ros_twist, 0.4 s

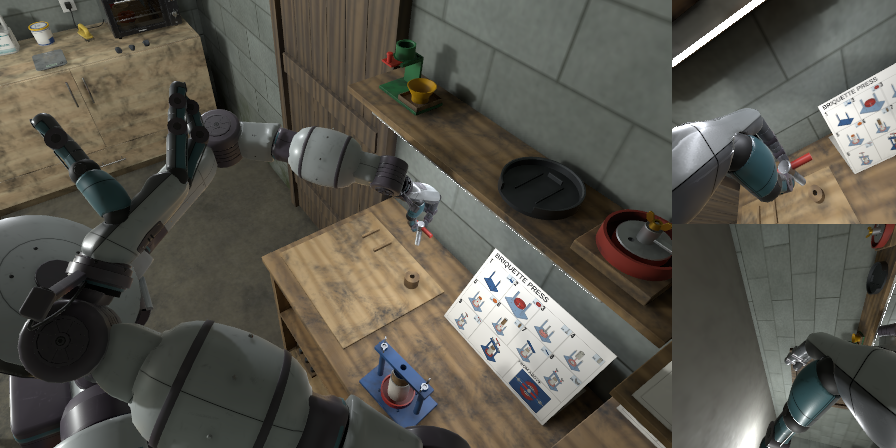R 231 -13 1047, 1 80 60, 100 2 -5, 119, tips 21 -14 152, 30 130 154, 6 130 155. L 879 169 367, 1 -4 -100, -99 -12 -1, 8, tips 21 -36 153, 24 -75 155, 9 -55 79. Base. Camera 249 -516 1331, 31 61 -73, 89 -46 -1

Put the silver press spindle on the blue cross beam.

right_twist: {linear: {x: 0.000, y: 0.000, z: 0.000}, angular: {x: 0.00, y: 0.00, z: 0.00}}
right_gripper: {position: 0.119}
right_thumb: {thumb_x: 0.000, thumb_y: 0.000, thumb_z: 0.000}
right_index: {index_x: 0.000, index_y: 0.000, index_z: 0.000}
right_middle: {middle_x: 0.000, middle_y: 0.000, middle_z: 0.000}
left_twist: {linear: {x: -0.166, y: -0.160, z: -0.011}, angular: {x: -0.01, y: -0.01, z: 0.38}}
left_gripper: {position: 0.000}
left_thumb: {thumb_x: 0.000, thumb_y: 0.000, thumb_z: 0.000}
left_index: {index_x: 0.000, index_y: 0.000, index_z: 0.000}
left_middle: {middle_x: 0.000, middle_y: 0.000, middle_z: 0.000}
cmd_vel: {linear: {x: 0.000, y: 0.000}, angular: {z: 0.000}}
